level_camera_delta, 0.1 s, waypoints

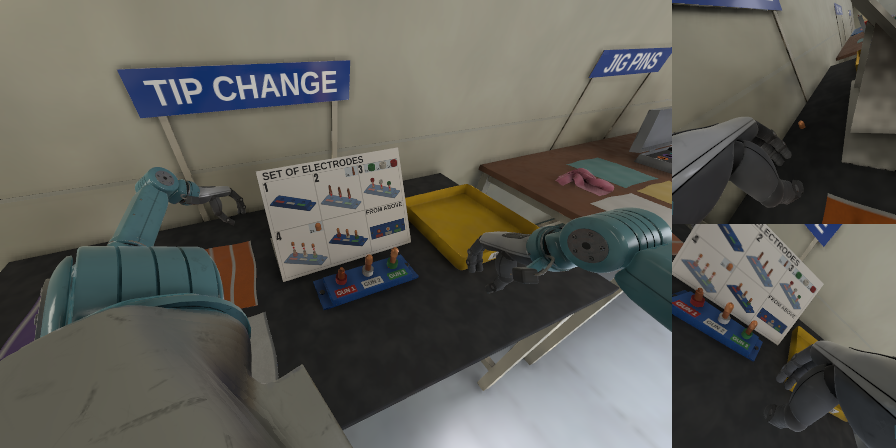R 294 386 310, 0 100 0, -13 0 99, 35, tips 15 22 124, 21 71 125, 4 72 125. L -312 454 602, 34 94 3, -35 15 -93, 34, tips 15 -22 124, 21 -71 125, 4 -71 125. Base. Head 53 39. Camera 544, 0 63 78, 100 0 0

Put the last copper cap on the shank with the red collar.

R500500500500500501499t500500500i500500500m500500500 L539522584501475495499t500500500m500501500 B500500500 E500500
